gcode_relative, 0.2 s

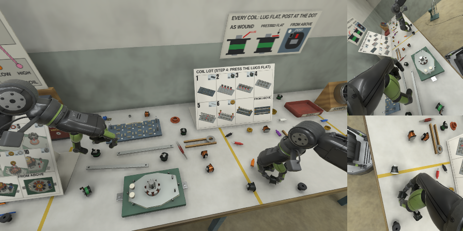R 416 -327 836, -25 -42 -87, 46 74 -49, 10, tips 15 29 124, 16 64 125, 7 44 68, -9 40 60, -21 40 54. L 360 255 1005, -1 0 -100, -36 93 0, 37, tips 15 -11 114, 15 -83 115, 6 -43 74, -10 -40 66, -21 -39 60. Base. Head 6 41. Camera 106 8 1382, 75 7 -66, 10 -100 0

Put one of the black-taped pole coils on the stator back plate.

T1 G91 G1 X-0.2 Y1.2 Z32.1 A0.3 B-0.4 C0.8 S0.0
T1 M100 (thumb) 0.4 1.3 0.7
T1 M100 (middle) 0.0 0.0 -1.5
T1 M100 (ring) -0.5 0.5 -1.3
T1 M100 (little) -0.2 0.7 -1.1
T2 G91 G1 X0.0 Y0.0 Z0.0 A0.0 B0.0 C0.0 S37.6
